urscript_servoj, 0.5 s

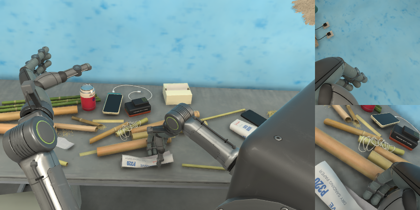R joints 15 7 89 0 -77 31, 629 -279 825, -12 18 -98, 90 -39 -18, 57, tips 18 18 148, 25 93 150, 4 93 149, -15 94 145, -33 97 130. L joints 26 -5 109 42 -46 63, 702 2 1292, 24 -96 15, -97 -24 0, 114, tips 18 13 147, 25 -124 148, 5 -124 149, -15 -125 145, -33 -123 122. Torso joints 893. Camera 75 338 1641, 55 -61 -57, -71 -70 5
servoj([0.2662, 0.1193, 1.5597, -0.0018, -1.3513, 0.5401]) # right
rq_move(128) # right
set_thumb([0.018, 0.018, 0.148]) # right
set_index([0.025, 0.093, 0.150]) # right
set_middle([0.004, 0.093, 0.149]) # right
set_ring([-0.015, 0.094, 0.145]) # right
set_little([-0.033, 0.097, 0.130]) # right
servoj([0.4532, -0.0855, 1.9108, 0.7415, -0.8103, 1.1070]) # left
rq_move(0) # left
set_thumb([0.018, 0.013, 0.147]) # left
set_index([0.025, -0.124, 0.148]) # left
set_middle([0.005, -0.124, 0.149]) # left
set_ring([-0.015, -0.125, 0.145]) # left
set_little([-0.033, -0.123, 0.122]) # left
set_torso([0.893])

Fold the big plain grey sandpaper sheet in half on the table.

servoj([0.2749, 0.1255, 1.5359, 0.0056, -1.3381, 0.5428]) # right
rq_move(158) # right
set_thumb([0.018, 0.028, 0.147]) # right
set_index([0.025, 0.087, 0.149]) # right
set_middle([0.004, 0.089, 0.149]) # right
set_ring([-0.015, 0.086, 0.145]) # right
set_little([-0.033, 0.089, 0.130]) # right
servoj([0.4540, -0.0851, 1.9090, 0.7419, -0.8097, 1.1068]) # left
